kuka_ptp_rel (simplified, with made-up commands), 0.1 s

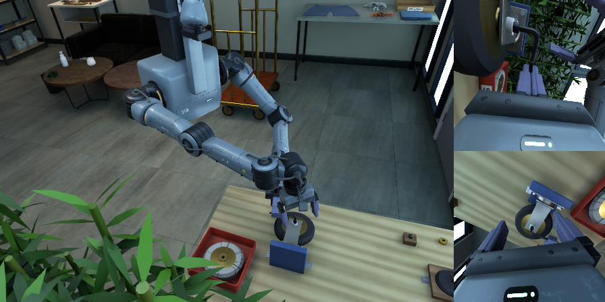R joints 80 -6 0 16 -54 -86 -94, 733 -96 208, 15 9 -98, -43 -89 -14, 94. L joints 40 22 -65 82 2 4 -45, 626 -92 140, 60 -80 0, 1 0 100, 5. Torso joints 436. Base. Camera 1130 -689 1014, -62 50 -60, 66 75 -7

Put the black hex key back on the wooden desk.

R: PTP_REL {A1 0.02, A2 0.00, A3 -0.01, A4 -0.03, A5 0.12, A6 0.02, A7 -0.11}
L: GRIP(0.2)
